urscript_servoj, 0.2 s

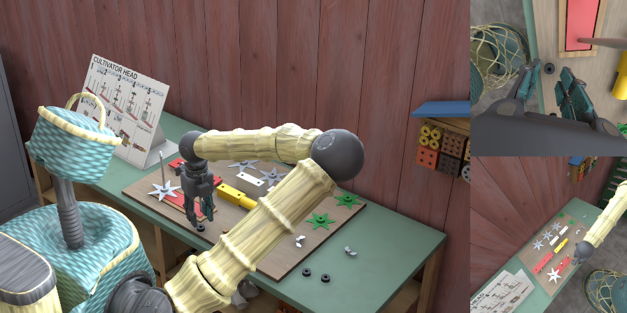R joints 131 27 68 127 -61 -69 22, 493 24 70, -1 0 -100, 91 -42 0, 38. Torso joints 472. Camera -587 -949 1194, 67 52 -54, 60 -80 -3
servoj([2.2780, 0.4700, 1.1787, 2.2234, -1.0615, -1.1988, 0.3909])
rq_move(169)
set_torso([0.472])

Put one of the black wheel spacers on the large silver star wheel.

servoj([2.2699, 0.4627, 1.1650, 2.2268, -1.0770, -1.1824, 0.3970])
